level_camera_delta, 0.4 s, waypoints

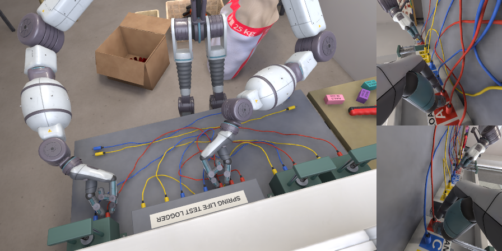R -314 767 202, 21 48 -85, 96 6 27, 2, tips 22 41 152, 24 71 155, 9 56 79. L 70 767 293, 24 51 -83, 97 -5 24, 3, tips 22 -43 153, 24 -76 156, 9 -56 79. Camera 828, -5 82 57, 100 6 0

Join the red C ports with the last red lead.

R485479554499530498508t500495501i499508500m500499510 L551479571499478500508t500506500i499495499m500501507
